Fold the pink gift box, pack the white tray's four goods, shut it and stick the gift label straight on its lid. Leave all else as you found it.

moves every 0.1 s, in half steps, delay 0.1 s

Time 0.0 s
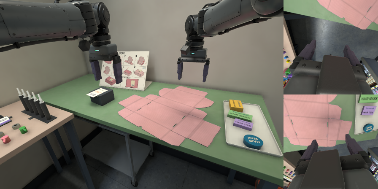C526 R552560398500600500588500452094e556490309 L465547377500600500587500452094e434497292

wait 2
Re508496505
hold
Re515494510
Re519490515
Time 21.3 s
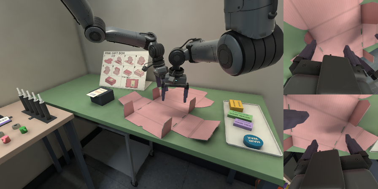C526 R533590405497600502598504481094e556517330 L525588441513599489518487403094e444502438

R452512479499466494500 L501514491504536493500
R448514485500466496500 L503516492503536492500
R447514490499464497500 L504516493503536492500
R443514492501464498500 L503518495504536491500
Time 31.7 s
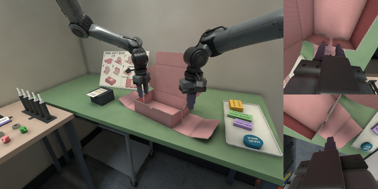C526 R549587381499600501600501506000e592498320 L496594437504600504432506427036e424497448

R557516437502534504500e538442434
R557514437502534504500
R557514437504534505500
R551514440501538506500
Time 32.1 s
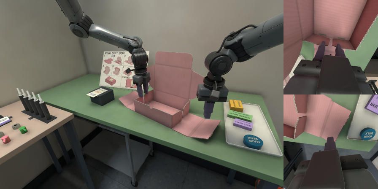C526 R562590367497600503598504479000e599486305 L496594437504600504432506427036e424497448

R531508463500562504500
R509510487497580505500
R496540495500556507500
R497572498505520508500
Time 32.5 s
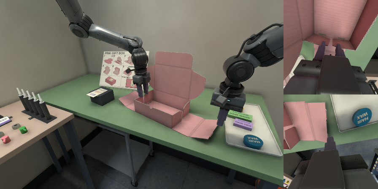C526 R569592359495600505579507438000e600480297 L496594437504600504432506427036e424497448

R496588495506502509500
R498582496507498507500
R499550494
R498516496502500501500
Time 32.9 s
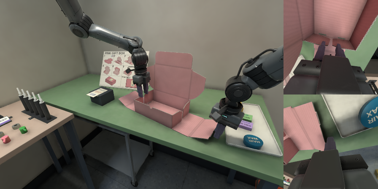C526 R569609359489599510572515432000e594489298 L496594437504600504432506427036e424497448

L492524490
hold
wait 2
R500500493
R499500490
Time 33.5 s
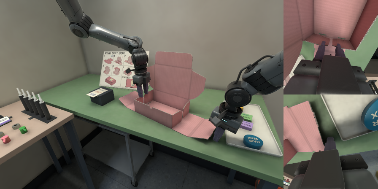C526 R569611359489599511572516433000e593490298 L496595437504600504432506427036e424497448

hold
hold
R497500498501500503500
R488502504511500512500
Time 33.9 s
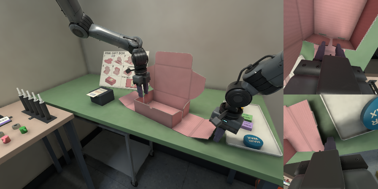C526 R569611359489599511572515433000e593489298 L496595437504600504432506427036e424497448

R480500513519500522540
R476492515523500527540
R475482520523500524540
R474482526514500516540e505496503
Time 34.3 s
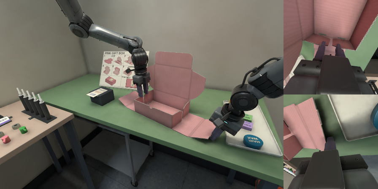C526 R566611362476594523569533436000e593488296 L496595437504600504432506427036e424497448

R471484534505500508540
R470480540503500502540
R470476535500500500537
R477462533
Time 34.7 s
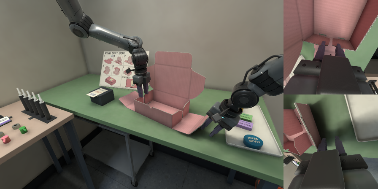C526 R561606368469590529566543439037e594488297 L496595438504600504432506427036e424497448

R473452538
R470456543
R473466542
R473474542
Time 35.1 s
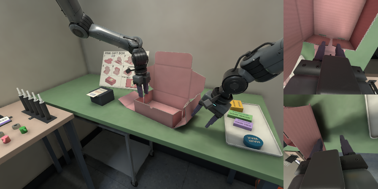C526 R556597376469591528567542439059e595487299 L496594437504600504432506427036e424497448

R471480541
R470484543
R469488542
R465490537
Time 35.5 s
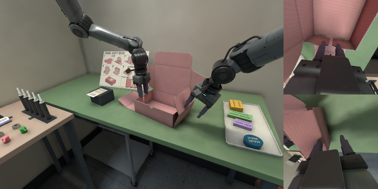C526 R550592385469590529567543439060e594491303 L496595437504600504432506427036e424497448

R463494531
R463498528
R464502527
R472516522504504498500
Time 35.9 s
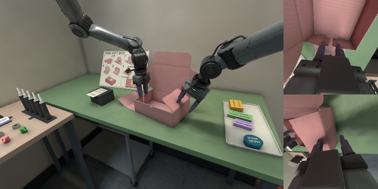C526 R543590393469591529566542438059e591497308 L496595437504600504432506427036e424497448

R482530517508506491500e481518504
R495538508509508482500
R505538503507510474468
R506534502502510468500
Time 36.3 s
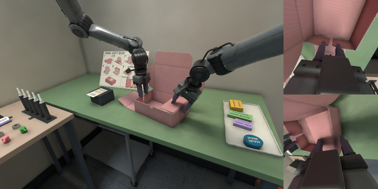C526 R539595398477591534567541438060e586501310 L496595437504600504432506427036e424497448

R501528506498508466500
R502528504498506463500
R509528497498506463500
R509526497500504467500
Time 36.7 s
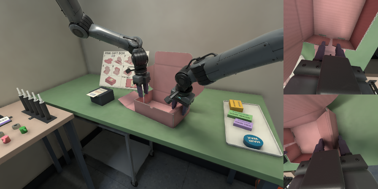C526 R540601400503594535571522434042e580506312 L496595437504600504432506427036e424497448

R507526500501502469500
R515520491499502468500
R522512484498500470500
R521508482499500480500
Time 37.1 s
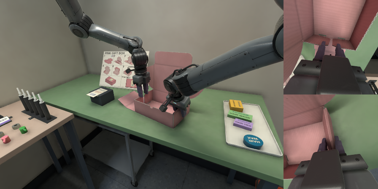C526 R543605399526591533573504432029e576509321 L496595437504600504432506427036e424497448

R516506486
hold
hold
hold
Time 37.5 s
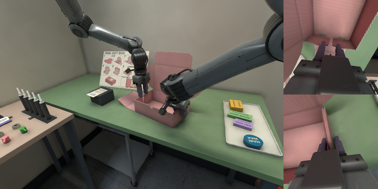C526 R544606398533588534573498432029e576510325 L496595437504600504432506427036e424497448

R519502486494500487500
R525502480491500480500
R525504480493502486500
R522510481495502492500
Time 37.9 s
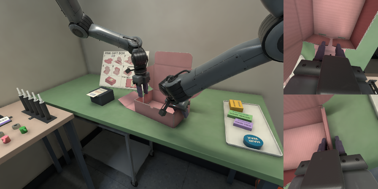C526 R545606397539587532573492432030e576510328 L496594438504600504432506427036e424497448

R514520485e498502506
R513530487
R510530488
R508530491
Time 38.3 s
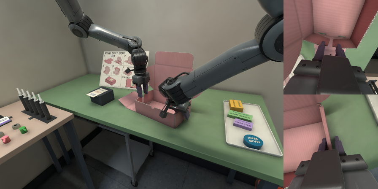C526 R546607396540586530572490432028e575510329 L496595437504600504432506427038e424497448

R502524497
R498522503
R498518503
R501512503
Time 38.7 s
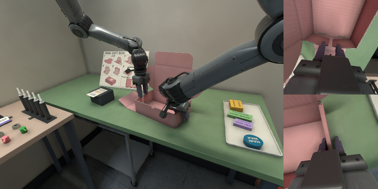C526 R546609396540588528573489432028e574511328 L496595437503600504432505427036e424497448

R502512501
hold
hold
R511500505503496495500
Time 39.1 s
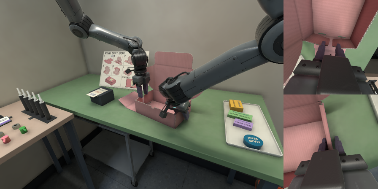C526 R546608396539587528573489433028e574511328 L496595437503600504432506427036e424497448

R518488509503492495500
R523488505 L495520492
R518494495
R511502490
